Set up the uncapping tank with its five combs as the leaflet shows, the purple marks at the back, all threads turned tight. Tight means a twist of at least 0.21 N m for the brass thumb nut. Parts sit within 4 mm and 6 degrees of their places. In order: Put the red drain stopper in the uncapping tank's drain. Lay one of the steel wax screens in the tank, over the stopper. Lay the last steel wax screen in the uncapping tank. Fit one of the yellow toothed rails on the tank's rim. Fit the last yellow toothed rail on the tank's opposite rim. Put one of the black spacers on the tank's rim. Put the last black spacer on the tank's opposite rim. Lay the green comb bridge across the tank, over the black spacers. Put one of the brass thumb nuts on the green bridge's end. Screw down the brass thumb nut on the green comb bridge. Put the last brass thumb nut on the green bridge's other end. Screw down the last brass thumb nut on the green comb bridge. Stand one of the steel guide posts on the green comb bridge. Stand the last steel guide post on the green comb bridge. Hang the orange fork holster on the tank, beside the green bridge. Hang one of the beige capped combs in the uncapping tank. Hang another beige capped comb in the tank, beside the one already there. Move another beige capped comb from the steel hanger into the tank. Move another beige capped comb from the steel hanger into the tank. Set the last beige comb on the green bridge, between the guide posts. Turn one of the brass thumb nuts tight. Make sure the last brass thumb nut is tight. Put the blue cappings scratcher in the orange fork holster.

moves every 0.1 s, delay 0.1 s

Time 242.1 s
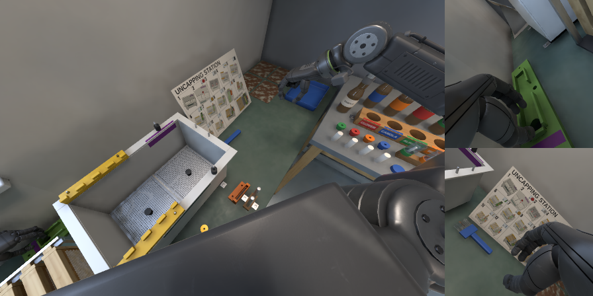C557 R556580350500600500418500558028t512519604i520559605m505559605r492534556l482533550e622549282 L351642252506598517458518411035t513485605i520437606m505437606r492465555l482467549e383562186 E481557

L511496513494479493500t500518500i500482500m500482500e509507485
L511495513494479493500t500517499i500486500m500483500e507505489
L512496513494480493500i500491499m500489499e506504491
L512496513494480492500i500495499e504502494
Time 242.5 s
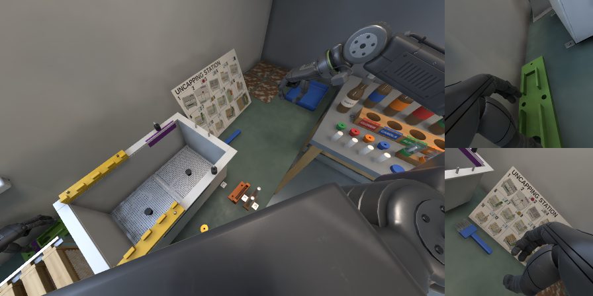C557 R556580350500600500418500558028t512519604i520559605m505559605r492534556l482533550e622549282 L355641256511599511484513402079t512507604i520415606m505415606r492466555l482467550e386564181 E481557

L512496513494479492500e502499496
L511496513494479492500e501497497
L511496513494479493500e499496500
L511496513494479493500e499495500
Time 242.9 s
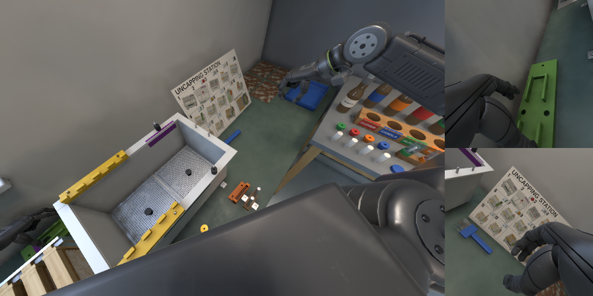C557 R556580350500600500418500558028t512519604i520559605m505559605r492534556l482533550e622549282 L359640261518598507510506401080t512509604i520412605m505412605r492466555l482467550e386563180 E481557

L511496513494479493500e499497501
L512496512494479493500e498499503
L511497512494479493500e499501502
L510497511494479494500e499504503
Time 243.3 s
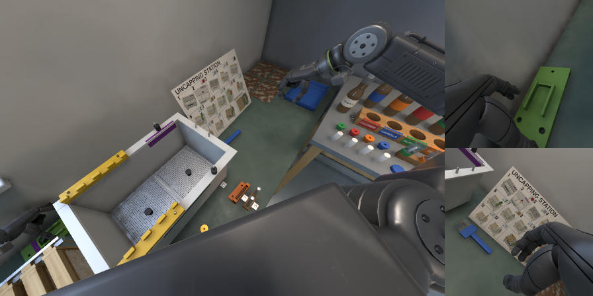C557 R556580350500600500418500558028t512519604i520559605m505559605r492534556l482533550e622549282 L363639266525597505535496407080t512509604i520412605m505412605r492466555l482467550e386562181 E481557

L508498509493478497500e501508501
L505499505493478500500e503513500
L502500502494479505500e505516498
L498501498494481509500e507518496
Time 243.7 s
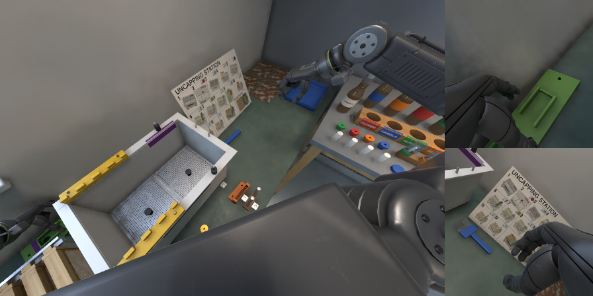C557 R556580350500600500418500558028t512519604i520559605m505559605r492534556l482533550e622549282 L366638269527596504558487420080t512509604i520412605m505412605r492466555l482467550e386566181 E481557

L495502495494483512500e508520496
L493503493494484514500
L493503493495486514500
L494502493496488512500
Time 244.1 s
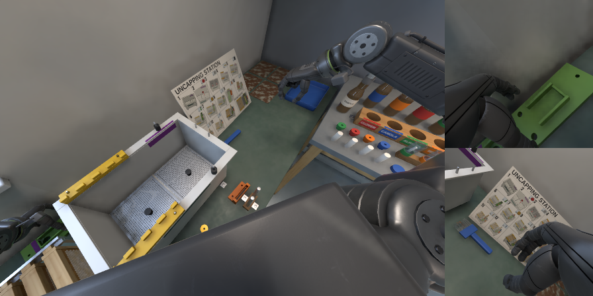C557 R556580350500600500418500558028t512519604i520559605m505559605r492534556l482533550e622549282 L364639267512599501576491435080t512509604i520412605m505412605r492466555l482467550e389572180 E481557

L495501495497492508500
hold
L499500498499498502500
hold
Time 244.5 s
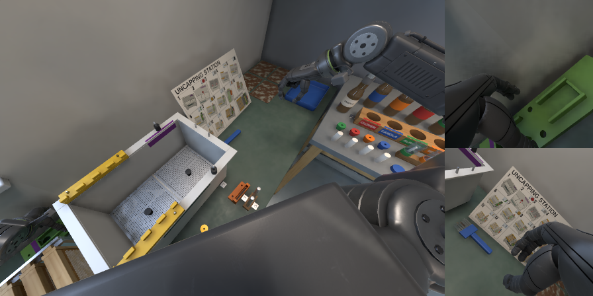C557 R556580350500600500418500558028t512519604i520559605m505559605r492534556l482533550e622549282 L362640266503600498582496443080t512509604i520412605m505412605r492466555l482467550e389574181 E481557

hold
hold
Le496492502
L500500499e490479505
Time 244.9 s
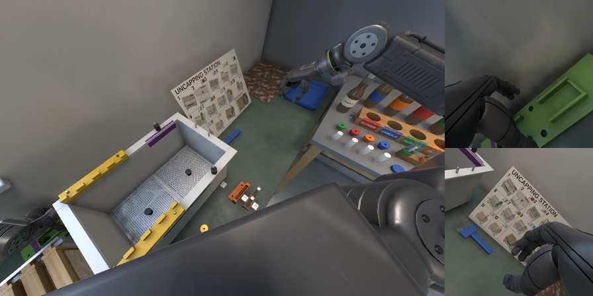C557 R556580350500600500418500558028t512519604i520559605m505559605r492534556l482533550e622549282 L362640266502600498582497443080t512509604i520412605m505412605r492466555l482467550e389573181 E481557

Le486471509
Le485469512
Le487472512
Le490478511
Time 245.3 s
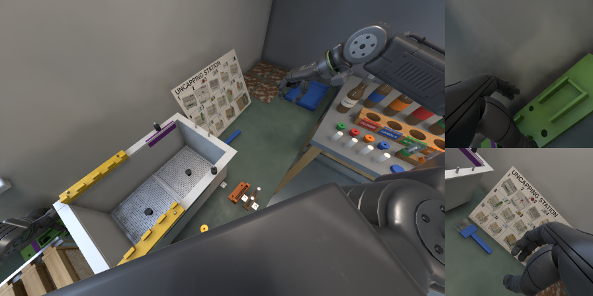C557 R556580350500600500418500558028t512519604i520559605m505559605r492534556l482533550e622549282 L362640266502600498582497443080t512509604i520412605m505412605r492466555l482467550e384563185 E481557

L501499500
hold
hold
hold
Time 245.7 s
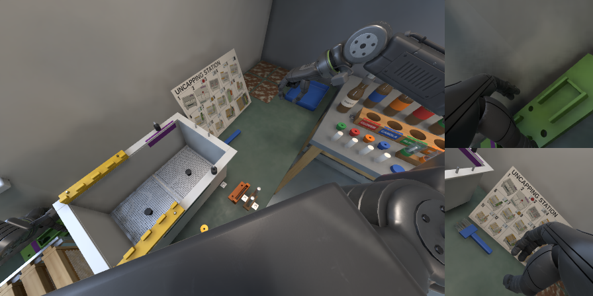C557 R556580350500600500418500558028t512519604i520559605m505559605r492534556l482533550e622549282 L362640266502600498582497443080t512509604i520412605m505412605r492466555l482467550e382560186 E481557

L499506500500501500500
L498513502500501499500e496500508
L498520502501501499500e494500514
L500523502e493499518
L501522501e492496522
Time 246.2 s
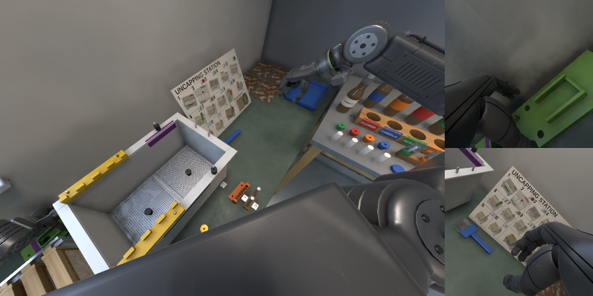C557 R556580350500600500418500558028t512519604i520559605m505559605r492534556l482533550e622549282 L361645267503600498582496442080t513509604i520412605m505412605r492466555l482467550e380560191 E481557

L500518500
L499510498
hold
L500501498
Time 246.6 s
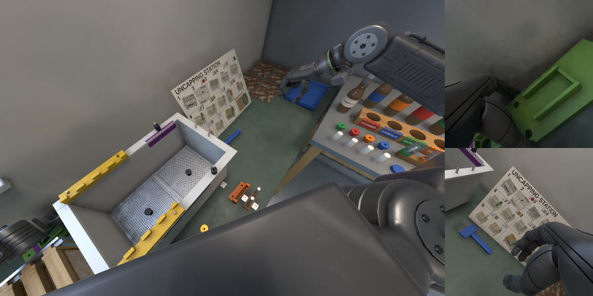C557 R556580350500600500418500558028t512519604i520559605m505559605r492534556l482533550e622549282 L361651267503600499582497442080t512509604i520412605m505412605r492466555l482467550e378558196 E481557

hold
hold
Lt500495501i500503501m500503500
Lt500493501i500505501m500505500
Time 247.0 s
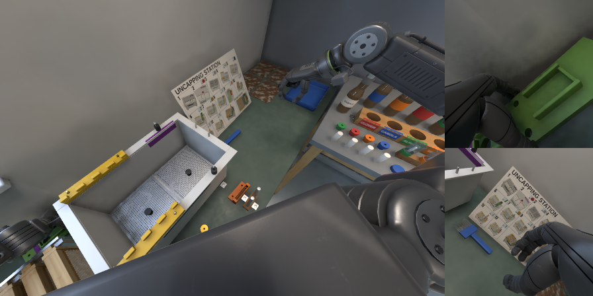C557 R556580350500600500418500558028t512519604i520559605m505559605r492534556l482533550e622549282 L361651267503600498582497442080t513509604i520412605m505412605r492466555l482467550e379558195 E481557

Lt500493500m500505500
Lt500495500i500503500m500505500
Lt500496500i500498500m500505500
Lt500495500m500505500
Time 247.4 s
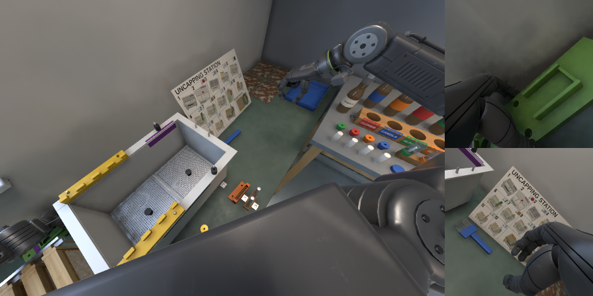C557 R556580350500600500418500558028t512519604i520559605m505559605r492534556l482533550e622549282 L361651267503600498582496442071t513501604i520417606m505418605r492466555l482467550e379558195 E481557

Li500502500m500502500
Lt500486501i499508501m500506500r500500498l501499498
Lt501479500i499511501m500510500
Lt501477500m500512500r500500497l501500498
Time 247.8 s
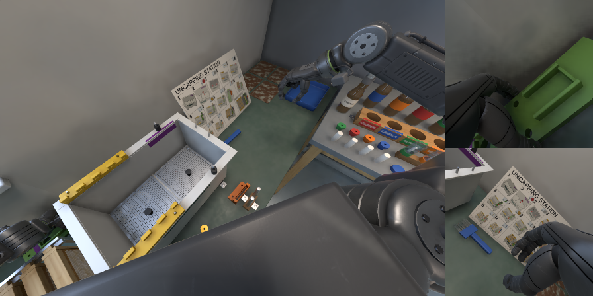C557 R556580350500600500418500558028t512519604i520559605m505559605r492534556l482533550e622549282 L361651267503600498582496442068t513499605i520418606m505418605r492466554l482467549e379558195 E481557

L500498500t501478499i500510501m500513500l500500498e498493505
L501493500r500500498e492473521
Re500500500 L501487499r500500498l500500498e490459530
L501483500t500478499r500500498
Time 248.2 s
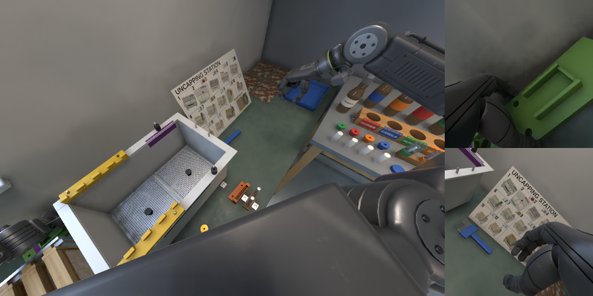C557 R556580350500600500418500558028t512519604i520559605m505559605r492534556l482533550e622550282 L361650267503600498582496442066t513498605i520419606m505419605r492466552l482467547e377551201 E481557

L500482499
L500486498r500500498l500499498
hold
hold
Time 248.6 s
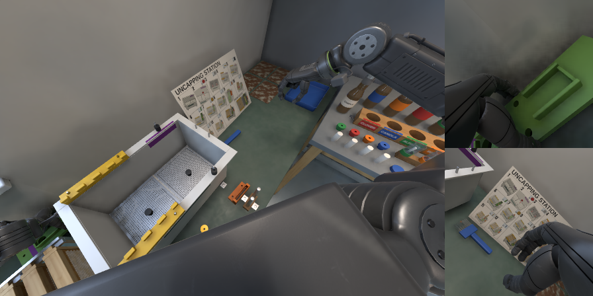C558 R556580350500600500418500558028t512519604i520559605m505559605r492534556l482533550e622550282 L361646267503600499582497442066t513498605i520419606m505419605r492467550l482466545e376542206 E481557

Lr500499499l500499499
L500499500
hold
hold
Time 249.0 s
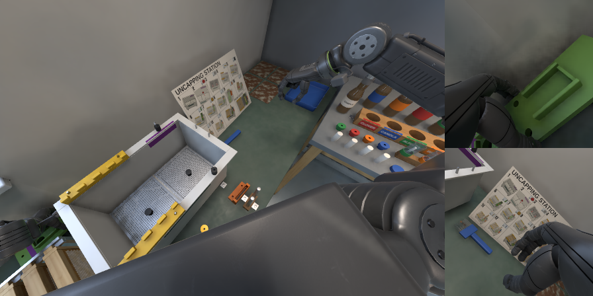C558 R556580350500600500418500558028t512519604i520559605m505559605r492534556l482533550e622550282 L361646267503600498582496442066t513498605i520419606m505419605r492466548l482465544e376543206 E481557

L502491497r500499499l500500499
L504482495
L508474490499500501500
L512472485
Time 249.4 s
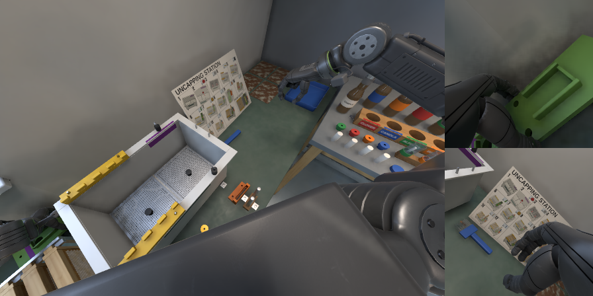C558 R556580350500600500418500558028t512519604i520559605m505559605r492534556l482533550e622550282 L362642266503600498582496442066t513498605i520419606m505419605r492465547l482465543e377536208 E481557

L512474483
L510479485
L506487490
hold
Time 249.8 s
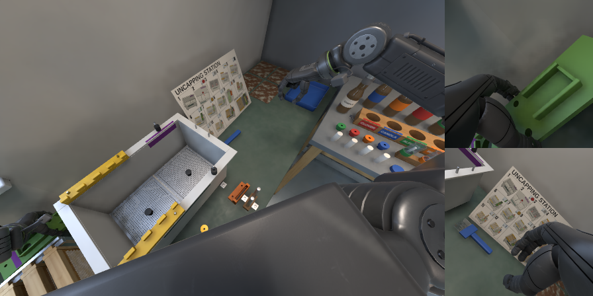C557 R556580350500600500418500558028t512519604i520559605m505559605r492534556l482533550e622550282 L366634260502600498582497442066t513498605i520419606m505419605r492465547l481465543e379525208 E481557

hold
hold
hold
L501498499
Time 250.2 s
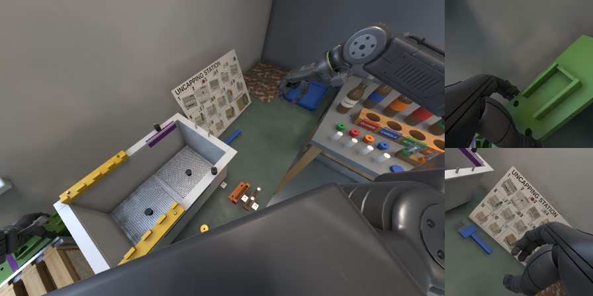C558 R556580350500600500418500558028t512519604i520559605m505559605r492534556l482533550e622550282 L366633260503600497582496442066t513498605i520419606m505419605r492465547l481465543e379525208 E481557

R501497499 L501496499
R501493499e500493501 L501492499e501492502
R500487499e500487501 L500487499e501487502
R500482499e500481500 L500481499e500481501
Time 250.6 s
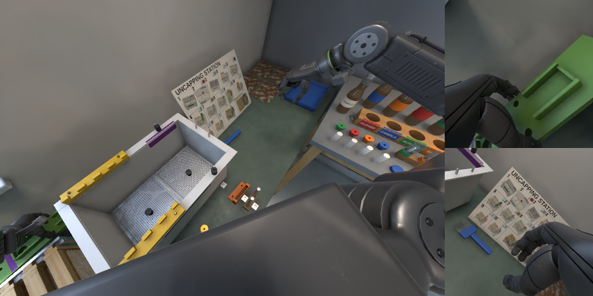C558 R556579350500600500418500558028t512519604i520559605m505559605r492534556l482533550e622549282 L366632260503600497582496442066t513498605i520419606m505419605r492465547l481465543e380524208 E481557

R500477499e500478501 L500476499e500477500
R501472499e500475501 L500471499e501472501
R501469499e500474501 L500469499e502469501
R501470499e500474501 L501469499e502470501
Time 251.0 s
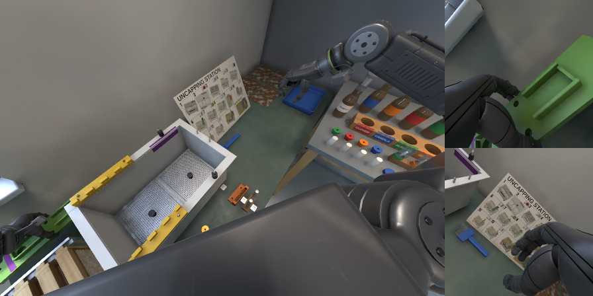C557 R556579350500600500418500558028t512519604i520559605m505559605r492534556l482533550e622549282 L366631260503600497582496442066t513498605i520419606m505419605r492465547l481465543e380523209 E481557

R500472499e500474501 L501472500e501472501
R500476499e500475500 L501475499e500476500
R500476499e500476500 L500476499e500476500
R501476499e500477500 L500476499e500477500
